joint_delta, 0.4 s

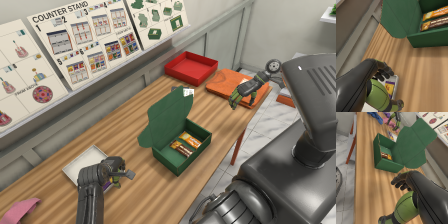R joints 81 84 -82 112 121 -59 -53, 386 -292 143, 4 10 -99, 32 94 10, 80, tips 15 -1 124, 21 94 125, 4 94 125, -13 95 122, -28 96 107. L joints 16 83 -16 111 92 -57 -14, 424 365 111, 0 1 -100, -82 58 1, 60, tips 15 -9 125, 21 -84 125, 4 -85 126, -13 -84 121, -27 -87 109. Torso joints 379. Base. Camera -14 388 816, 61 -38 -70, -57 -82 -6

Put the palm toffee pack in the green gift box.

R500500500500500500500499t500500500m500499500r500499500 L527450468478252484835500t500500500i500501500m500500500r500500500l500501500 B500500500
